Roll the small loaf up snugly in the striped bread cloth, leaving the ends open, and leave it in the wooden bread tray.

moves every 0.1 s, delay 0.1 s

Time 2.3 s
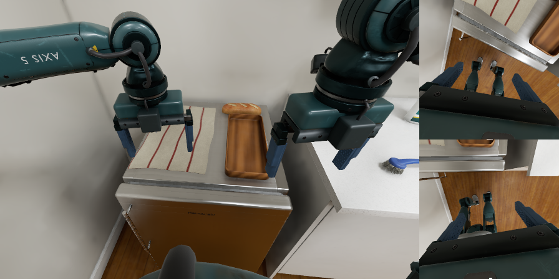C541 R538560302500600500599500512110e611519290 L473571323501600499599499513110e404521294 E492541

hold
B501500497
B502499491
B504497481
B506495471
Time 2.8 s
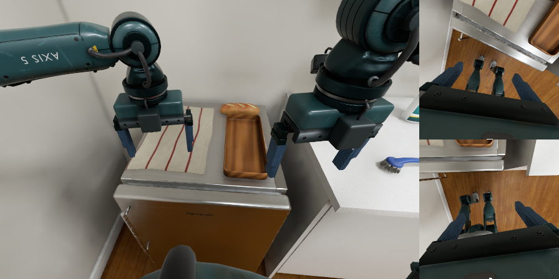C541 R538560302500600500599500512110e612519290 L474571323501600500599499513110e404521294 E492541

B508493461
B510492452
B512490444
B514489437
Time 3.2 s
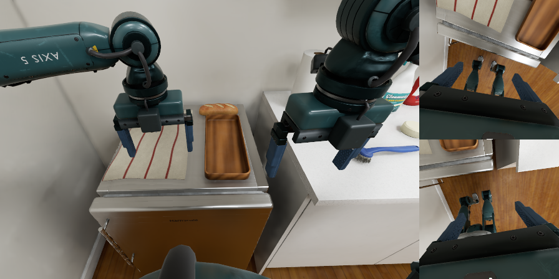C541 R538560302500600500599500512110e611519290 L474571323501600499599499513110e404521295 E492541

B515488431
B515488425
B516487421
B517486418
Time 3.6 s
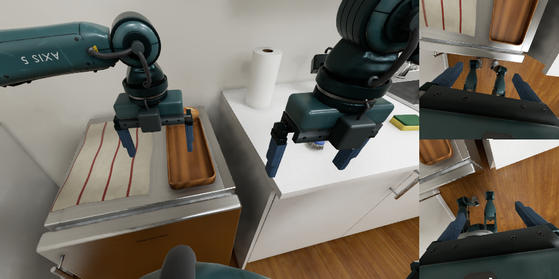C541 R538560302500600500599500512110e611519290 L474571323501600499599499513110e404521294 E492541

B517485416
B517485415
B517485416
B517486418
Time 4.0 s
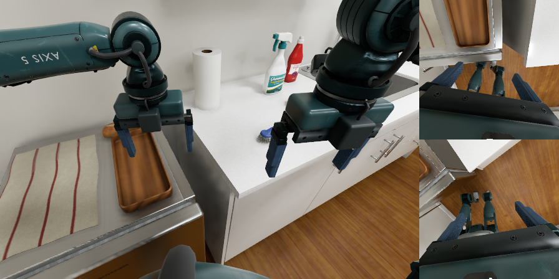C541 R538560302500600500599500512110e609519292 L473571323501600499599499513110e401521290 E492541

B517486420
B516487424
B515488429
B513489435
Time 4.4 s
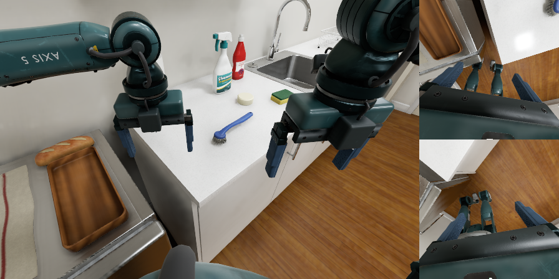C541 R538560302500600500599500512110e611519290 L473571323501600499599500513110e404521294 E492541

B512490442
B511492450
B509493459
B507495468
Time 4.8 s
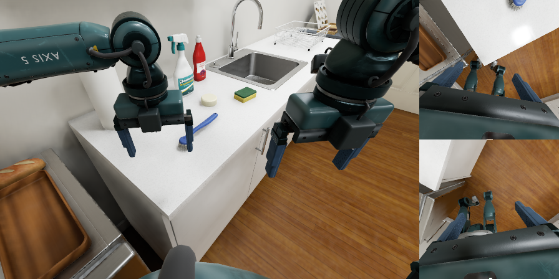C541 R538560302500600500599500512110e611519290 L473571323501600499599500513110e404521294 E492541

B505496478
B503498487
hold
hold
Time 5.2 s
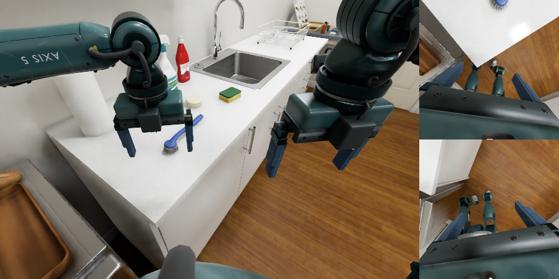C541 R538560302500600500599500512110e611519290 L473571323501600499599499513110e404521294 E492541

hold
hold
hold
E506499
E525497
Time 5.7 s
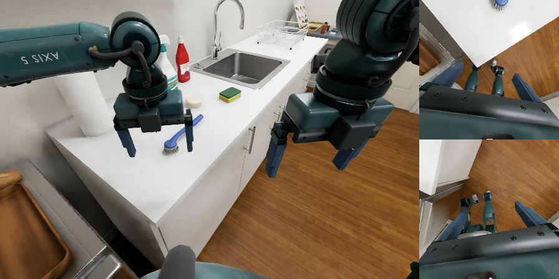C541 R538560302500600500599500512110e611519290 L473571323501600499599499513110e404521294 E492541

E555494
E590490
E620486
E641484
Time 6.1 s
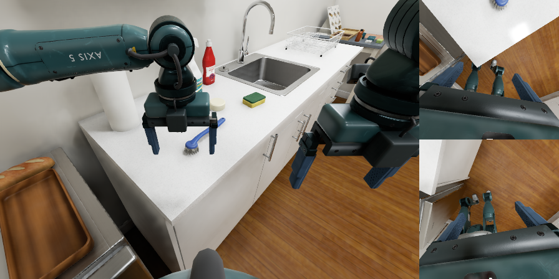C539 R554561290500600500599500488110e622519261 L496572326501600499599499489110e422521314 E506540

E650483
E646483
E630485
E602488
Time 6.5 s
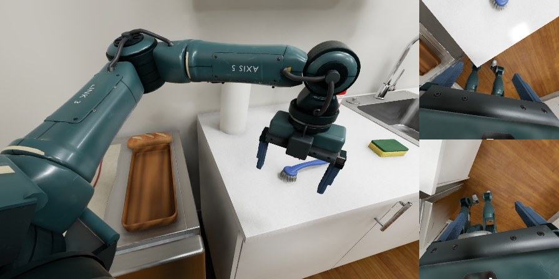C535 R578562246500600500575500433110e618521183 L552573309500600499575499434110e484523342 E541536

E567493
hold
hold
hold
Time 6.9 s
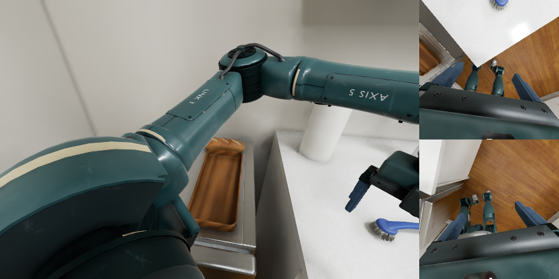C533 R580563222500600500552500415110e599521150 L572574289500600499553499415110e517524341 E558534

hold
hold
hold
R500502503500500500460 L497501506500497500474
R501504505500500499460 L494503514500493499500
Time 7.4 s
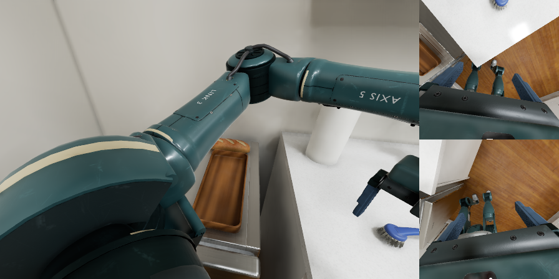C533 R580563222500600500551500414110e599521149 L573574289500600499552499415110e518524341 E558534

R502506509501500499460 L491505524500488499500
R502508511501500499460 L488507532500483499500
R503510514501501499460 L483509542500478498500
R503512516501501498460 L480511549501475498500
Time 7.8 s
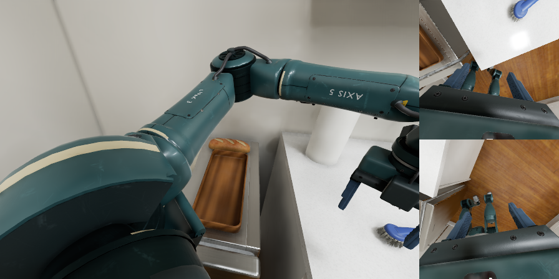C533 R581566226502600501551500414074e601522154 L568577302502600499571498430084e507526348 E558534

R503513519502501497461 L478511554501472498500
R504515521 L478511556501471498500e454507516
R504516523502501497500 L477512557500470498500e453507513
R505518524502501497500 L477512557500471498500
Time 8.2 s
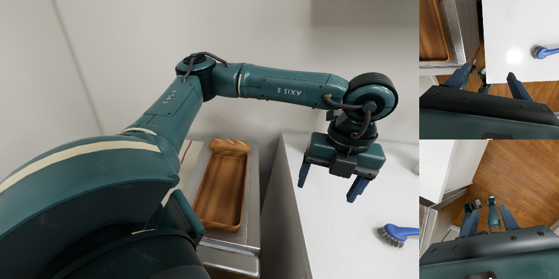C533 R583572235506600503550500413038e604522161 L559582325505600502593496464084e488530356 E558534

R505517524502501497500 L477512557501471498500
R505518524502500497500 L477512558501470498500
R505517524502501497500 L477512557501470498500
R504517524502501497500 L477513557501471497500
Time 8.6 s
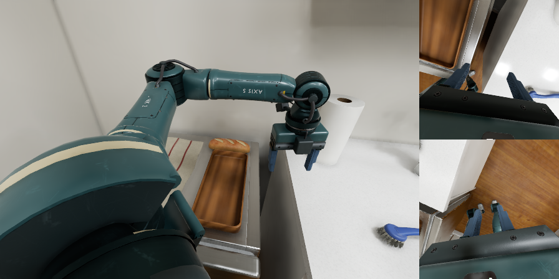C533 R585580245510599505549500413035e606525171 L550587350507600504600493507084e472534358 E558534

R505517524502501497500 L477512557501471497500
R505518524502500497500e502503522 L476512558501470498500
R505518524502501497500 L477511557501471498500e484503498
R505517524502501497500 L477512557501471498500e487501498
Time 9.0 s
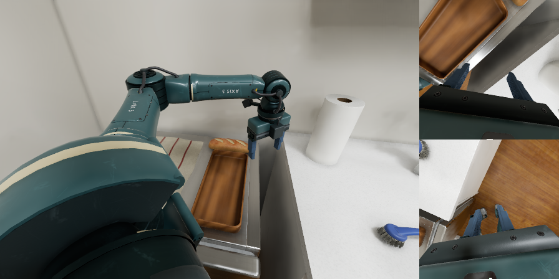C533 R587587255515599508548500412035e607526181 L540592374507599508587490547084e462537357 E558534

R504517524502501497500 L477511557501471498500
R504517523502501497500 L476512557501470498500
R504517522502501498500 L476512557502470498500
R504515522502500498500 L476512556502471498500
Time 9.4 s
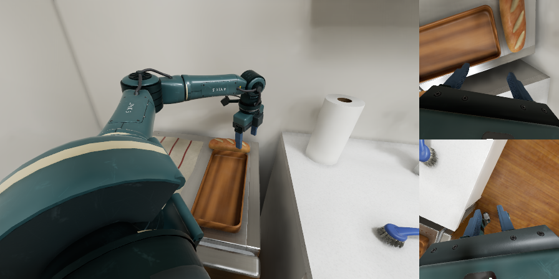C533 R589594264519598510547500412035e608529190 L531597398506599512559487580084e461539357 E558534

R504514519502500498500 L479511553501473498500
R504512517501501498500 L480511549501475498500
R503510513501501498500 L485513538501480498500
R502508511501500498500 L490517527501486499500
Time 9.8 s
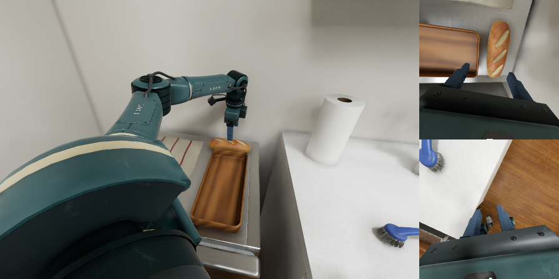C533 R591600272522597511546500411035e607532197 L523602418504599514527486595084e467541358 E558534

R502506508 L496519514501493499500
R501504506 L500519505
R500502503 L501512500501500500500
R500501501
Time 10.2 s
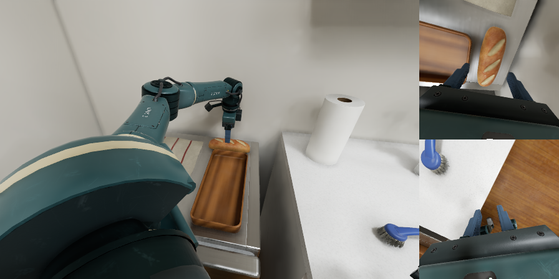C533 R591601274523597512546500411035e607533199 L522609422503599515520485597084e470543358 E558534

hold
R500500500 L500500500
L500502500
L501508502
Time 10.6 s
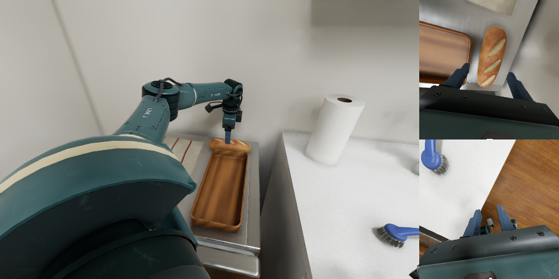C533 R591602274523597512546500411035e607533199 L522609422503599515520484597084e470544358 E558534

L503515504
L504521505
L503524504500500500497
L502524504
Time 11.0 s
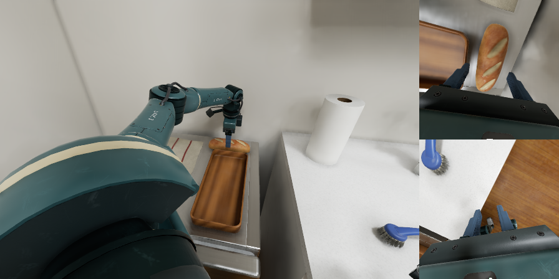C533 R591602274523597512546500411035e607533199 L523617423503599515520485597081e475547358 E558534

L501522504500500500497
L500519503
L500515502500501500497
L500509502
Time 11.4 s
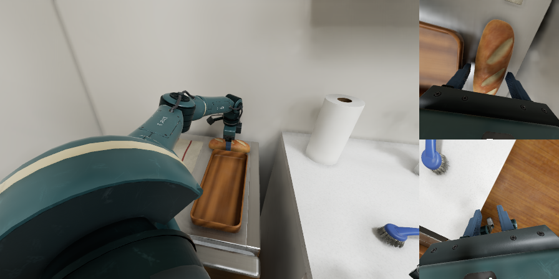C533 R591602274523597512546500411035e607533199 L523625425503599515521485597075e479551357 E558534

L501504500500500500497
hold
L500499500500500500497
hold
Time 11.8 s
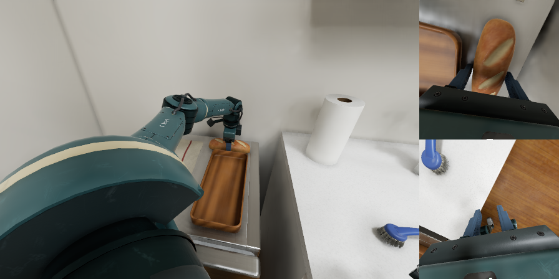C533 R591602274523597512546500411035e607533199 L523627425503599515521485597071e480552357 E558534

hold
L500500500500500500497
hold
hold
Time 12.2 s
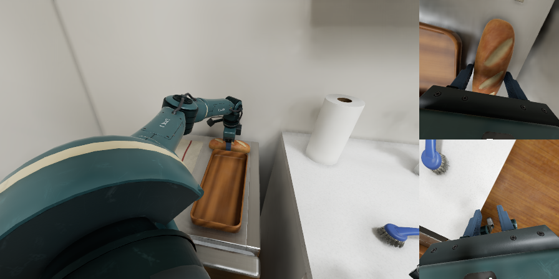C533 R591602274523597512546500411035e607533199 L523626425503599515521485597068e480552357 E558534

L500500500500500500497
hold
L500498500
L499492499500500500497
L499483498
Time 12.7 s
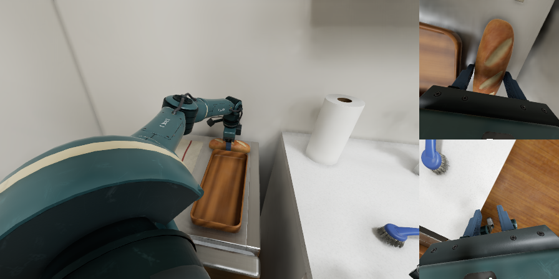C533 R591602274523597512546500411035e607533199 L523626424503599515521485597065e479551357 E558534

L499473496e485483501
L499466494500500500497e484480502
L499462493
L499463494
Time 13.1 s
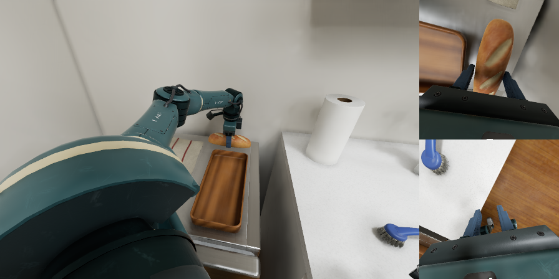C533 R591602274523597512546500411035e607533199 L523616423503599515521485597063e474546358 E558534

L499471496500500500497
L500480497
L500490498
L500496499
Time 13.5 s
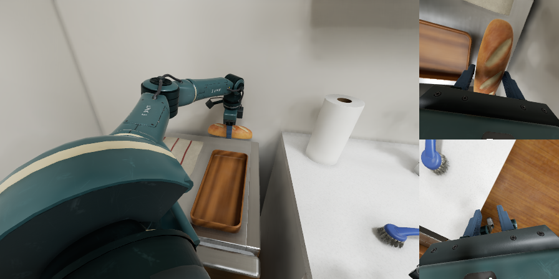C533 R591602274523597512546500411035e607534199 L522603421503599515521484597061e469541358 E558534

L500499500500500500497
hold
L499500499
L492501495
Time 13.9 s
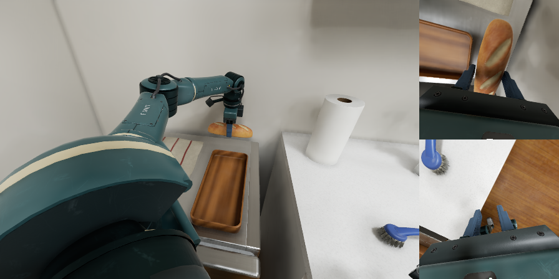C533 R591602274523597512546500411035e607534199 L522603421503599515521485597059e469541358 E558534

L481502490
L468503483
L457503477
L450504473
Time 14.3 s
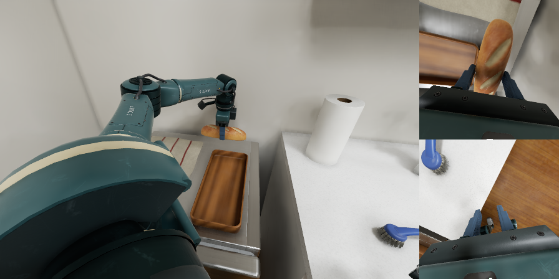C533 R591602274523597512547500411035e607534199 L510604414503599516521484596059e453541356 E558534

L446504470
L444505469499501500500
L444505468
L444505469499501500500e450507463
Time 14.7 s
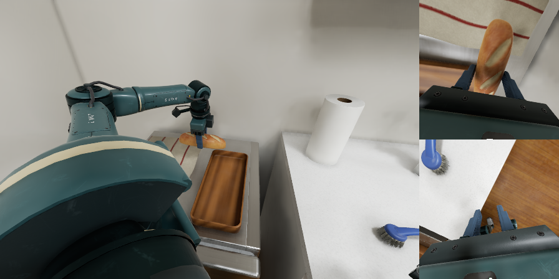C533 R591602274523597512546500411035e607534199 L487606402504599516522484596059e429543345 E558534

L444505469e454508460
L444505469e457507456
L444505469499501500500e462504454
L446506470e467504453
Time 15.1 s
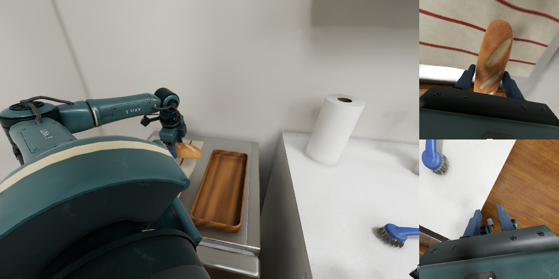C533 R591601274523597512546500411035e607533199 L464607390504599515523484596059e410545327 E558534

L450508473e474505456
L463518482
L478529492
L491533500
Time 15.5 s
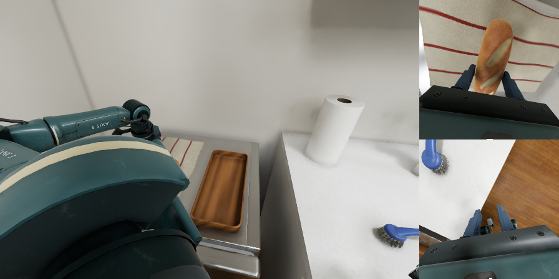C533 R591602274523597512546500411035e607534199 L448615382504599515523484596059e403547314 E558534

L498530503
L501523503e504506507
L501517503
L501509502
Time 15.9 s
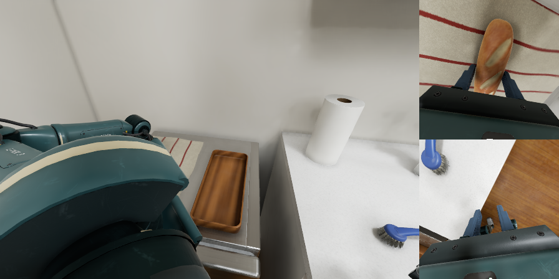C533 R591602274523597512546500411035e607534199 L447626383504599515523485596059e404549316 E558534

hold
hold
hold
L499501500500500500521
hold
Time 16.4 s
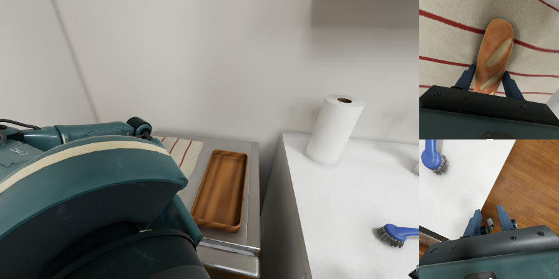C533 R591602274523597512546500411035e607534199 L447626384504599515523484596063e404549317 E558534

hold
hold
L500498499
L500490498
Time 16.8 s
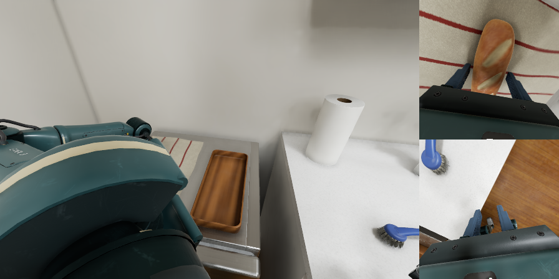C533 R591602274523597512546500411035e607534199 L447626384504599515523484596080e404549316 E558534

L500479496500500500497
L504465493500501500500e494495489
L510458489500504500497e495495490
L523467484501513501500e498495496
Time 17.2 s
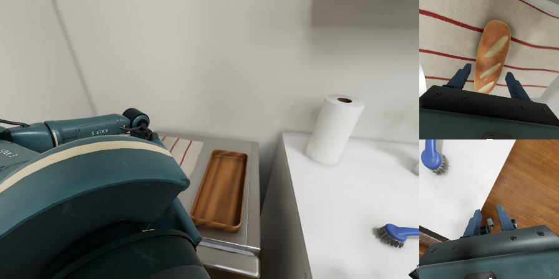C533 R591602274523597512546500411035e607533199 L449613381504599515525484595074e402547313 E558534

L537481480503523503497e501494503
L550491476504531504500e505496511
L558494473504534503497e509498518
L560497471504534503500e514498525
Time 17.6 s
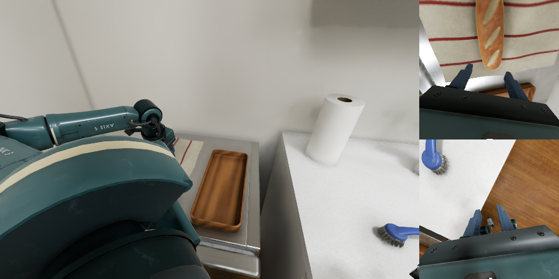C533 R591602274523597512546500411035e607533199 L468608371506598518561482577068e404545316 E558534

L560497471504534503497e517497530
L561496472504534503500e523497536
L561497471504534503497e529498540
L560497471504534503500e538497543
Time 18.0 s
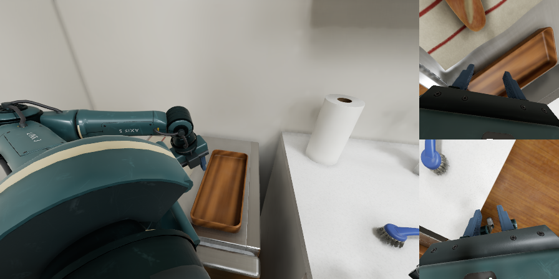C533 R591602274523597512546500411035e607533199 L493606358511597520591482538062e414544331 E558534

L560497471504534503497e544498543
L560496471504534503500
L560496471504534503497
L560496471504534503500
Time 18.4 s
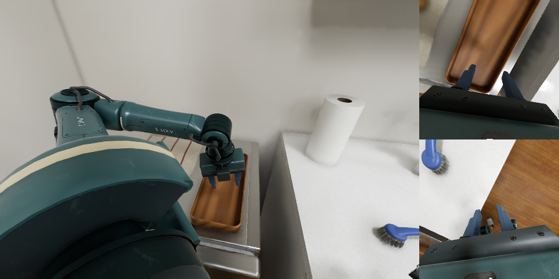C533 R591602274523597512546500411035e607533199 L517605346516597519598486489056e435543348 E558534

L561496471505534503497
L561497470505534503500
Re500501500 L560497470504534503497e572494514
L557497472504532503500
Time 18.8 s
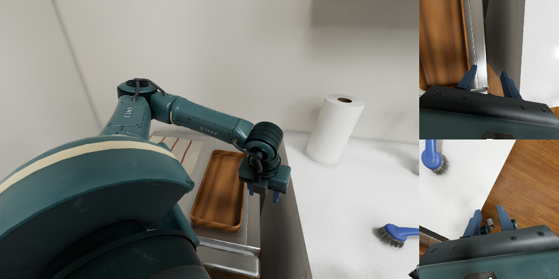C533 R591602274523597512546500411035e607533199 L542604333520597516582493443050e465541358 E558534

L553496474504530503497
L545497477503526502500
L536498481502521502497
L526498487502515501500
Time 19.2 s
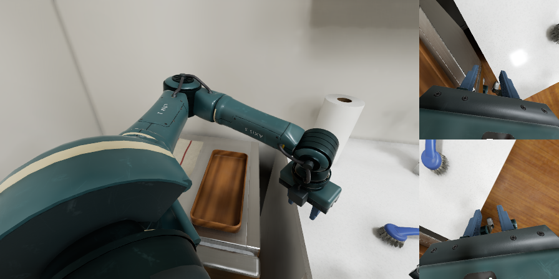C533 R591602274523597512546500411035e607534199 L561602323522597513554499416044e487540357 E558534

L517499492501510501497
L508499496501505500500
L503500499500501500497
L500500500
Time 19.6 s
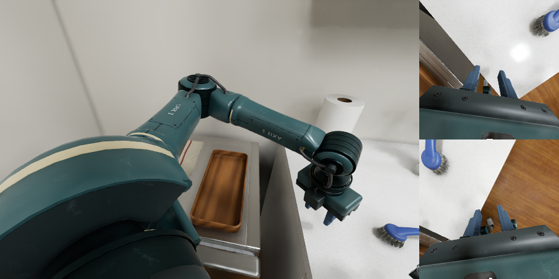C533 R591602274523597512547500411035e607534199 L566602321522597512546500411038e492539356 E558534

L500500500500500500497
B500500501
B497503509
B492509523
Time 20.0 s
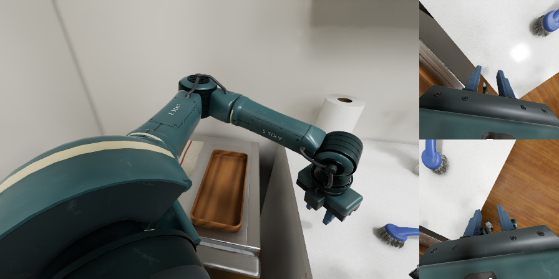C533 R591602274522597512546500411035e606534199 L566602321522597512546500411035e492539356 E558534

B486515540
R498499501500500499500 B481520554
B478523564
B476524570
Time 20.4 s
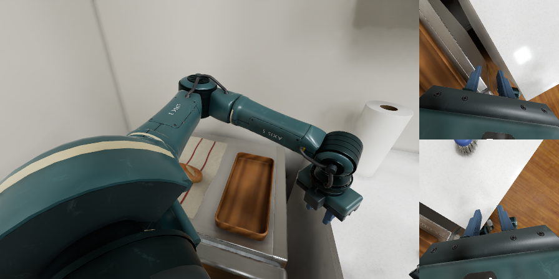C533 R591602274523597512546500411035e607534199 L566602321522597512546500411035e492539356 E558534

B475525572
B475524569
B478522562
B483517551
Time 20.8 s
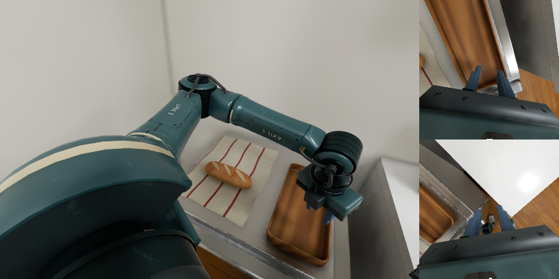C534 R591601274523597512546500411035e607533199 L566602320523597512546500411035e492539355 E558534

L501500499500500500500 B488512536
B494507519
B498504510
B499507515
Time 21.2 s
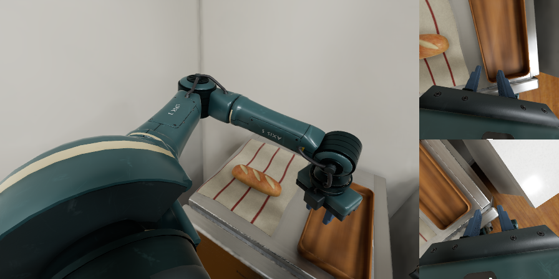C533 R591601274523597512546500411035e607533199 L566602321523597512546500411035e492540356 E558534

B498515531
B496523548
B494529560
B493532568
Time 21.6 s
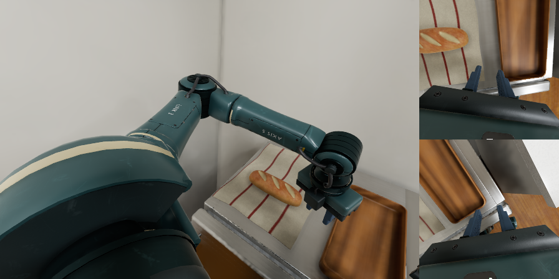C533 R591602274523597512547500411035e607533199 L566602321523597512546500411035e492539356 E558534

B493533572
B493533571
B494531565
B495527556
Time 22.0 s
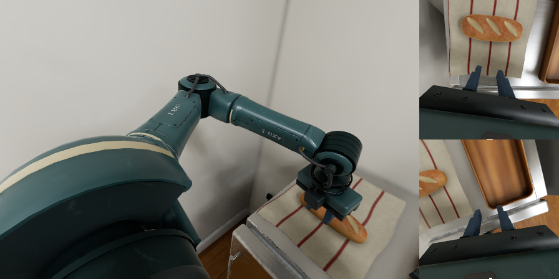C534 R591602274523597512546500411035e607533199 L566602320523597512546500411035e492539355 E558534

B496520544
B497513529
B499505512
hold
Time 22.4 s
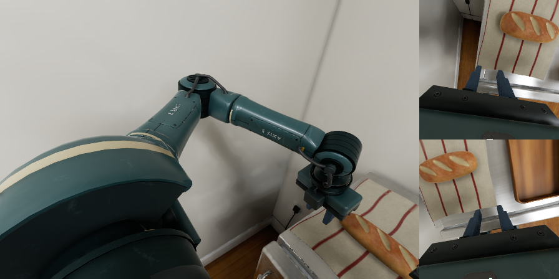C534 R591601274523597512546499411035e607533199 L566602320523597512546500411035e492540355 E558534

hold
hold
hold
hold
